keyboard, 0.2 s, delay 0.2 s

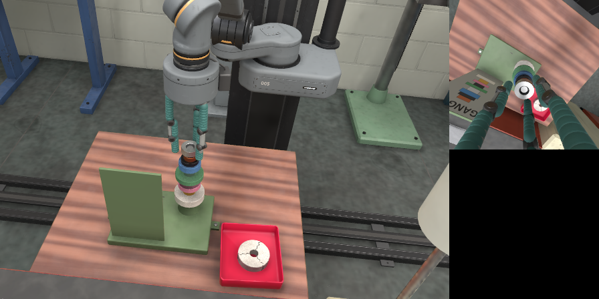R -31 551 613, 1 100 0, 35 0 93, 47. Base. Camera 1499, 5 67 74, 100 -8 0

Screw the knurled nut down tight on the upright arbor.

> q21 x21
